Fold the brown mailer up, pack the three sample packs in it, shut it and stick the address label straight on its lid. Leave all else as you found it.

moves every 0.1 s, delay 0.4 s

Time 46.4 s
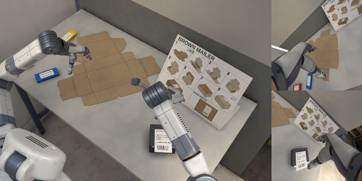C552 R529732411500600500562500578096t515488623i521606624m504606625r487607622l472604602e550717324 L437734468500600500438500422096t515512623i521394624m504394625r487393622l472396602e354732441

hold
B500504500
B500513500
B500525500
B500538500
B500550500
B500558500
B500562500
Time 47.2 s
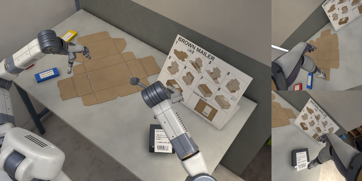C552 R527732412500600500562500578096t515488623i521606624m504606625r487607622l472604602e549717325 L435733470500600500438500422096t515512623i521394624m504394625r487393622l472396602e352732442

B500565500
B500565499
B500562499
B500556500
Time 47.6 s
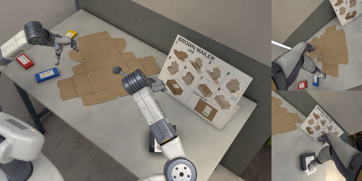C552 R510732426500600500562500578096t515488623i521606624m504606625r487607622l472604602e534717337 L418733484500600500438500422096t515512623i521394624m504394625r487393622l472396602e337732454

B500548500
B499537500
B499526500
B500512500
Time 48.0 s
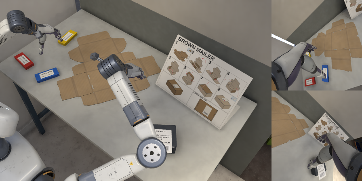C552 R486732445500600500562500578096t515488623i521606624m504606625r487607622l472604602e508717358 L394734502500600500438500422096t515512623i521394624m504394625r487393622l472396602e312732475

hold
hold
hold
hold
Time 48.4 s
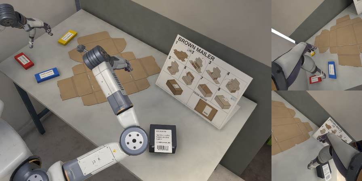C552 R476732452500600500562500578096t515488623i521606624m504606625r487607622l472604602e499717364 L385734510500600500438500422096t515512623i521394624m504394625r487393622l472396602e303732481

hold
hold
hold
hold
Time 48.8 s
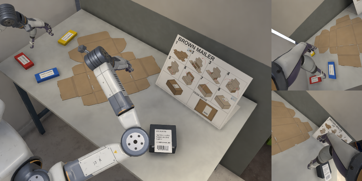C552 R478732451500600500562500578096t515488623i521606624m504606625r487607622l472604602e499717364 L386733509500600500438500422096t515512623i521394624m504394625r487393622l472396602e303732482

hold
hold
B500500498
B500500488
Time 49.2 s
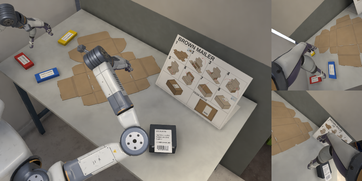C552 R477732451500600500562500578096t515488623i521606624m504606625r487607622l472604602e498717365 L386733509500600500438500422096t515512623i521394624m504394625r487393622l472396602e302732482

B500500471
B500500453
B500500441
B500500435
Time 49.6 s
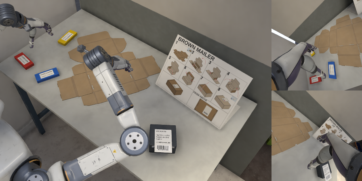C552 R478732451500600500563500578096t515488623i521606624m504606625r487607622l472604602e498717364 L386734509500600500437500422096t515512623i521394624m504394625r487393622l472396602e303732482

B500500435
B500500441
B500500455
B500500472
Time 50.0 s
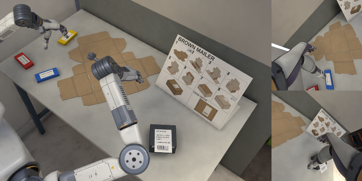C552 R490732434500600500573500568096t515488623i521606624m504606625r487607622l472604602e499717349 L408734505500600500427500432096t515512623i521394624m504394625r487393622l472396602e318732489

hold
hold
hold
hold
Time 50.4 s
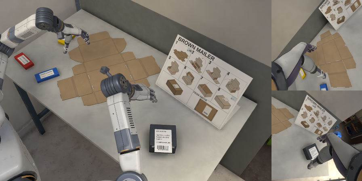C552 R502732413500600500583500555096t515488623i521606624m504606625r487607622l472604602e495717324 L432733496500600500417500445096t515512623i521394624m504394625r487393622l472396602e344732495

hold
hold
hold
hold
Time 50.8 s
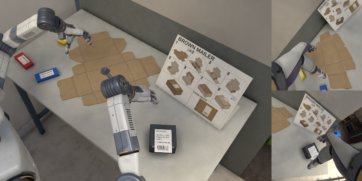C552 R501732413500600500583500555096t515488623i521606624m504606625r487607622l472604602e495717324 L432734496500600500417500445096t515512623i521394624m504394625r487393622l472396602e344732495

L491507502500494500500t500496501i500505501m500505500r500505500l500503502
L481514505500487500500
L470523508500479500500i500506501m500505500r500505500l500503502
L463527510500474500500t500497501i500501500m500501500r500504500l500503502
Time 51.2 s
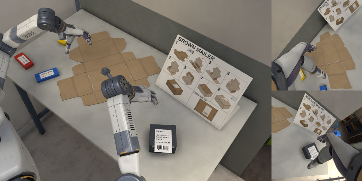C552 R502732413500600500583500555096t515488623i521606624m504606625r487607622l472604602e495717324 L432734496500600500417500445096t515512623i521394624m504394625r487393622l472396602e344732495

L460530511500472500500t500492502i500503501m500501500
L460530511500472500500t500497500i500499500
L461531511500472501500t500494501i500503501m500502500
L461531511500472501500t500490501i500506501m500504500
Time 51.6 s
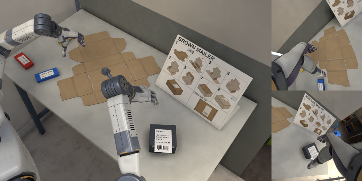C552 R502732413500600500583500555096t515488623i521606624m504606625r487607622l472604602e495717324 L423740498500600500431500428093t515508624i521401625m504399625r488399622l472399604e337734495

L461530511500472500500t500485502i500509501m500505500
L460530510500472500500t500502499i500498499m500501500
L460530510500472500500t500510498
L461531511500472501500
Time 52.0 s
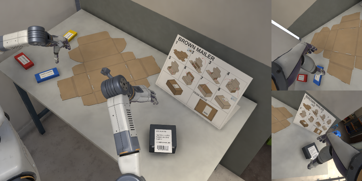C552 R502732413500600500583500555096t515488623i521606624m504606625r487607622l472604602e495717324 L407753503500600500465500406086t515502625i521402626m504400625r488401622l472401605e322736491

L460530511500472501500
L461530510499472500500
L467525509500477500500
L476518507500483500500
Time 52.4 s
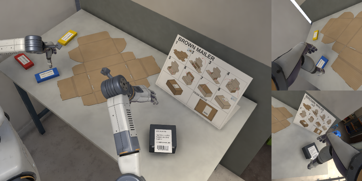C552 R502732413500600500583500555096t515488623i521606624m504606625r487607622l472604602e495717324 L388767508501600500510500400085t515503625i521402626m504402625r488401622l472401605e308735485

L487510504500491501500
L496504501500496501500
L500500500
L501499500500500500500
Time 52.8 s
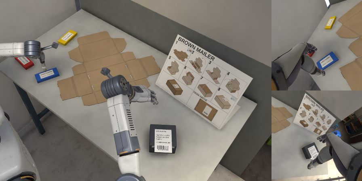C552 R502732413500600500583500555096t515488623i521606624m504606625r487607622l472604602e495717324 L374778511501600500542500409087t515504624i521402625m504402625r488401622l472401605e302733480

L500500500
hold
L502505501t500495500i500505500m500505500r500505500l501507503
L506513502
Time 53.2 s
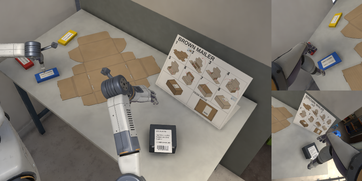C552 R502732413500600500583500555096t515488623i521606624m504606625r487607622l472604602e495717324 L373778512500600500545500411087t515504624i521402625m504402625r488401622l472401605e302733480

L509522503i500504500m500505500r500505500l500502501
L510529504m500501500r500504500l500502501
L509531503t500493500i500503500m500502500
L505529501t500497500m500502500r500502500l500502501
L502524500t500493500i500504500m500503500
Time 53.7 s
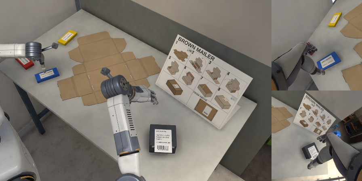C552 R502732413500600500583500555096t515488623i521606624m504606625r487607622l472604602e495717324 L375782512500600500545500411079t515500625i521406626m504406625r488405622l473407608e304734482

L500518500t500501500i500501500m500501500
L499511500
L500505500
hold
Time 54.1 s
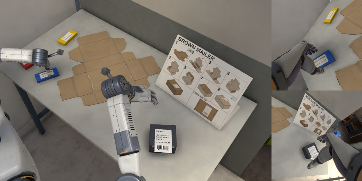C552 R502732413500600500583500555096t515488623i521606624m504606625r487607622l472604602e495717324 L378793513500600500545500411072t515495625i521409625m504408625r488409622l472408608e306736483

L500500500
hold
L500501500
L500503500
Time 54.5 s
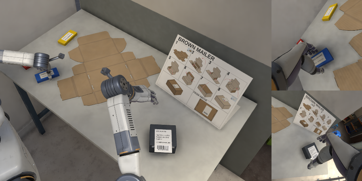C552 R502732413500600500583500555096t515488623i521606624m504606625r487607622l472604602e495717324 L378798513500600500545500411071t515496625i521410626m504409625r488409622l472408608e307736484

L500505500
L500506500
L500506500
L500505500
L500505500
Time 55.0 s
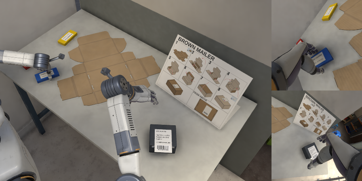C552 R502732413500600500583500555096t515488623i521606624m504606625r487607622l472604602e495717324 L378799513500600500545500411071t515496625i521410626m504409625r488409622l472408608e307737484

L500505500
L500506500
L500506500
L500500500
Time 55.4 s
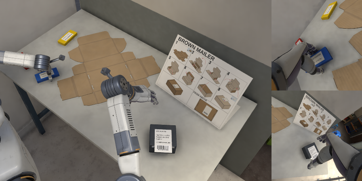C552 R502732413500600500583500555096t515488623i521606624m504606625r487607622l472604602e495717324 L377802513500600500545500411071t515496625i521410626m504409625r488409622l472408608e307737484

hold
hold
hold
hold
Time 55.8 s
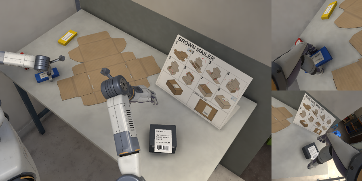C552 R502732413500600500583500555096t515488623i521606624m504606625r487607622l472604602e495717324 L377802513500600500545500411072t515496625i521410626m504409625r488409622l472408608e308737484

hold
L500499500t500496500i500504500m500505500r500505500l500505501
L500498499
Lt500496500i500504500m500505500r500505500l500506501
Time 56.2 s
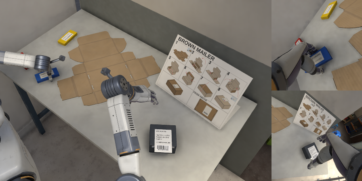C552 R502732413500600500583500555096t515488623i521606624m504606625r487607622l472604602e495717324 L378802513500600500545500411072t515496625i521410626m504409625r488409622l472408608e308737484

Lt500496500i500505500m500505500r500505500l500505500
Lt500496500m500505500r500505500l500505500
Lt500496500i500505500m500505500r500505500l500504500
Lt500496500i500505500m500505500r500505500l500504500
Lt500496500i500505500m500505500r500505500l500504500
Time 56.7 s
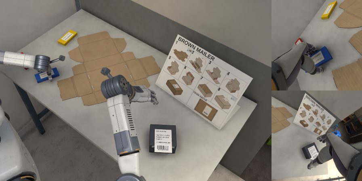C552 R502732413500600500583500555096t515488623i521606624m504606625r487607622l472604602e495717324 L377802513500600500545500411063t515492625i521414625m504414625r488414622l472414609e307737484

Lt500501500i500505500m500505500r500505500l500504500
Lt500497500i500502500m500501500r500505500l500503500
Lt500487498i500505499m500501499r500501500
Lt501476497i500508499m500503499r500501500
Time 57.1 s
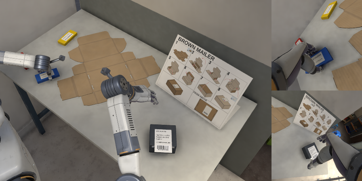C552 R502732413500600500583500555096t515488623i521606624m504606625r487607622l472604602e495717324 L378802513500600500545500411054t515489625i521419626m504420625r488420622l472419609e307737484

Lt501474496i500510498m500505499r500502499
Li500513498m500508499l500502500
Li500515498l500503500
Lt500477496
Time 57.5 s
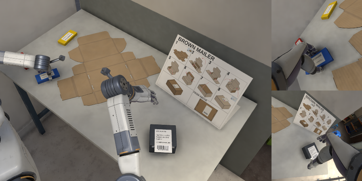C552 R502732413500600500583500555096t515488623i521606624m504606625r487607622l472604602e495717324 L378802513500600500545500411052t516489624i521422626m504422625r488423622l472423609e307737484

L500498500i500514498
L500488500
L499476501
L497469502500503500500
L492469505500507500500
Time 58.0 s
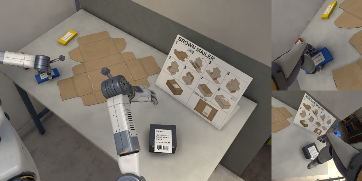C552 R502732413500600500583500555096t515488623i521606624m504606625r487607622l472604602e495717324 L378802513500600500545500411049t516486625i521422626m504422625r488422621l472426609e307737484

L487479509500512500500
L482491513500516500500
L479499514500519500500
L478500514500520500500t499476495
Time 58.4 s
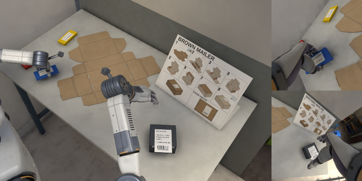C552 R502732413500600500583500555096t515488623i521606624m504606625r487607622l472604602e495717324 L377792514500600500542500409049t516486625i521422626m504422625r488422621l472426609e304734482

L479500514500520500500
L479500515500520499500
L479500515500519499500e480487475
L478499515500519500500e484490478
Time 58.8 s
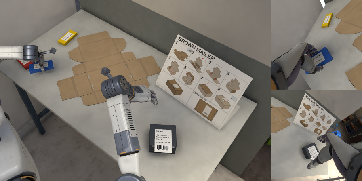C552 R502732413500600500583500555096t515488623i521606624m504606625r487607622l472604602e495717324 L371788518500600500524500403049t516486625i521422626m504422625r488422621l472426609e296728475

L479500514500520500500e486491480
L479500514500520500500
L479500514500519499500
L479500515500519500500
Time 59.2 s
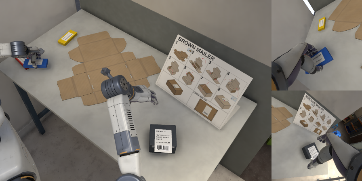C552 R502732413500600500583500555096t515488623i521606624m504606625r487607622l472604602e495717324 L361788525500600499492499400049t515486624i521422626m504422625r488422621l472426609e285721463

L478500515501520500500
L479500515501520500500
L479499515501520500500
L480500514500519500500e495519499
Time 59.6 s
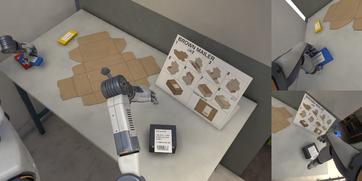C552 R502732413500600500583500555096t515488623i521606624m504606625r487607622l472604602e495717324 L352788531500600499464499407049t515486624i521422626m504422625r488422621l472426609e281717457

L483500512500517500500e497520502
L488500509500513500500
L493500504500507500500
hold
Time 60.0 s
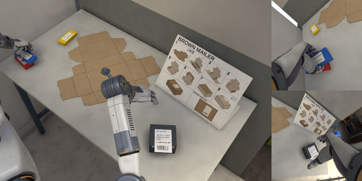C552 R502732413500600500583500555096t515488623i521606624m504606625r487607622l472604602e495717324 L344788536500600500443500418049t515486624i521422626m504422625r488422621l472426609e280718455

hold
hold
L497510498
L495519497
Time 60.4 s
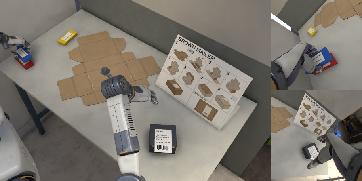C552 R502732413500600500583500555096t515488623i521606624m504606625r487607622l472604602e495717324 L339788540501600500429500430049t515486624i521422626m504422625r488422621l472426609e279724456

L495520497
L498515499
L500508499
hold
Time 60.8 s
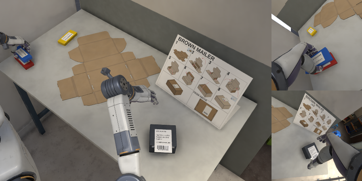C552 R502732413500600500583500555096t515488623i521606624m504606625r487607622l472604602e495717324 L338791539500600500429500430049t515486624i521422626m504422625r488422621l472426609e279724456

L499500500
hold
L500500500
Lt500482497i499510498m500506498r500502500
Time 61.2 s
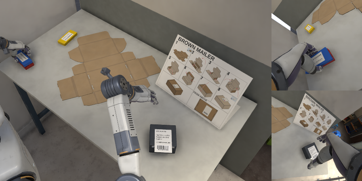C552 R502732413500600500583500555096t515488623i521606624m504606625r487607622l472604602e495717324 L337796539500600500429500430049t515486624i521422626m504422625r488422621l472426609e279725456

Lt500494500i500504500m500502500r500501500
Lt500501500i500499500m500499500r500499500l500499500
Lt500503500i500497500m500497500r500497500l500496500
Lt500504500i500495500m500495500r500494500l500494500
Lt500510500i500488500m500489500r500489500l500484499
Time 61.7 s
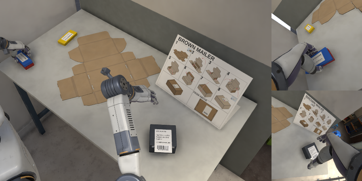C552 R502732413500600500583500555096t515488623i521606624m504606625r487607622l472604602e495717324 L337796539500600500429500430049t515486624i521422625m504422625r487422621l472426609e279725456

Lt500508500i500491500m500491500r500491500l500486499
Lt500504500
Lm500499500
Li500501500
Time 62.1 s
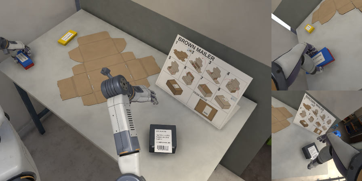C552 R502732413500600500583500555096t515488623i521606624m504606625r487607622l472604602e495717324 L337796539500600500429500430058t515490625i521418626m504418625r487417621l472421609e279725456

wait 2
L500488500t500506500i500493500m500493500r500493500l500494498
L500475501
L502464502500497500500l500495498
L506462505500494499500t500502500
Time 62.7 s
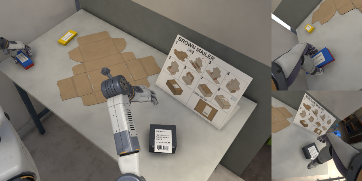C552 R502732413500600500583500555096t515488623i521606624m504606625r487607622l472604602e495717324 L337796539500600500429500430071t515496625i521411626m504411626r487410621l472409608e279725456

L513471511500487497500
L520485517501480495500
L525496522501474494500
L527500524501472494500
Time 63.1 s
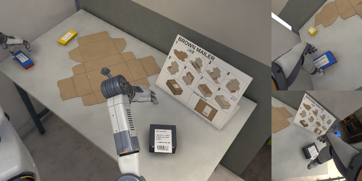C552 R502732413500600500583500555096t515488623i521606624m504606625r487607622l472604602e495717324 L338785540501600500431500428083t515502625i521404626m504404626r487403622l472403606e279723455

L528502524501471494500e518502524
L529502524501470493500
L528501524501470493500
L528501524501470494500
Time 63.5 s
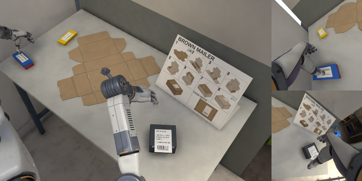C552 R502732413500600500583500555096t515488623i521606624m504606625r487607622l472604602e495717324 L346779547507600502455505411084t515503625i521404626m504404626r487403621l472403606e282718458

L528502524501470494500
L528502524501470494500
L528502524501470494500
L529502524501471494500
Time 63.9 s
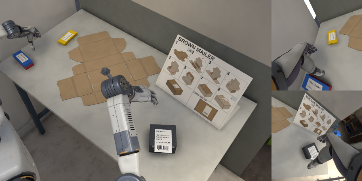C552 R502732413500600500583500555096t515488623i521606624m504606625r487607622l472604602e495717324 L360780558515599508501508400084t515503625i521404626m504404626r487403621l472403606e293724472

L529502523501471494500
L529502524501470493500
L529501524501470493500
L529502523501472494500
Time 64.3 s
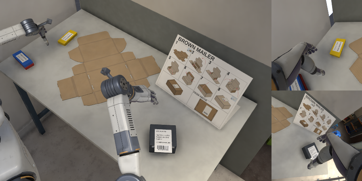C552 R502732413500600500583500555096t515488623i521606624m504606625r487607622l472604602e495717324 L371781569519597516543507410084t515503625i521404626m504404626r487403621l472403606e308736484

L525501519501476496500e559509511
L519501514500481497500
L510499508500489498500
hold
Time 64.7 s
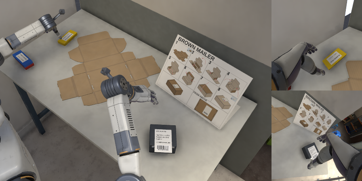C552 R502732413500600500583500555096t515488623i521606624m504606625r487607622l472604602e495717324 L383781579520595526576502435084t515503625i521404626m504404626r487403621l472403606e332747493

L499500500501500500500
hold
hold
L503509503t500495500i500504500m500505500r500505500l500504502
